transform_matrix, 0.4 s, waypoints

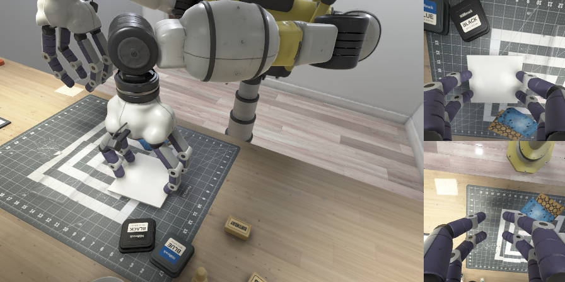R 617 -450 152, 0 0 -100, -1 100 0, 43, tips 29 -34 234, 29 34 235, -29 34 234, -29 -35 235. L 795 -154 34, 0 0 -100, -1 -100 0, 115, tips 29 69 235, 29 -72 235, -29 -72 234, -29 73 234. Camera 1177 93 537, -74 -16 -66, -29 95 9
right matrix: -1.000 -0.015 -0.001 0.617 -0.015 1.000 0.002 -0.450 0.001 0.002 -1.000 0.152; gripper: 0.043; thumb: 0.029 -0.034 0.234; index: 0.029 0.034 0.235; middle: -0.029 0.034 0.234; ring: -0.029 -0.035 0.235
left matrix: 1.000 -0.014 0.001 0.795 -0.014 -1.000 0.001 -0.154 0.001 -0.001 -1.000 0.034; gripper: 0.115; thumb: 0.029 0.069 0.235; index: 0.029 -0.072 0.235; middle: -0.029 -0.072 0.234; ring: -0.029 0.073 0.234

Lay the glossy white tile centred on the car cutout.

right matrix: -1.000 -0.014 -0.001 0.617 -0.014 1.000 0.002 -0.451 0.001 0.002 -1.000 0.152; thumb: 0.029 -0.035 0.235; index: 0.029 0.035 0.234; middle: -0.029 0.034 0.235; ring: -0.029 -0.034 0.235
left matrix: 1.000 -0.014 0.001 0.795 -0.014 -1.000 0.001 -0.153 0.001 -0.002 -1.000 0.034; gripper: 0.135; thumb: 0.029 0.081 0.235; index: 0.029 -0.079 0.235; middle: -0.029 -0.080 0.235; ring: -0.029 0.080 0.235
